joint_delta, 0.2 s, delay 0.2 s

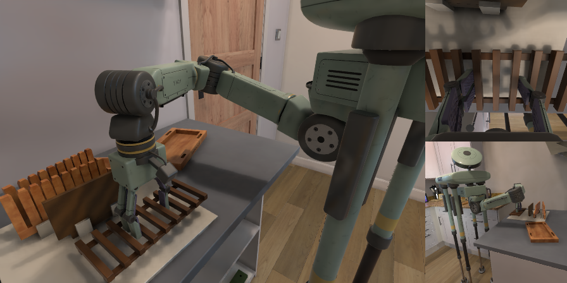R joints -13 105 -79 117 -72 92 -68, 337 404 58, 0 1 -100, 35 -94 -1, 68. Torso joints 618. Base. Camera -27 477 379, 77 -48 -42, -54 -84 -2

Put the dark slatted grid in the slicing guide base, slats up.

R620486557566527534401486 B500500500
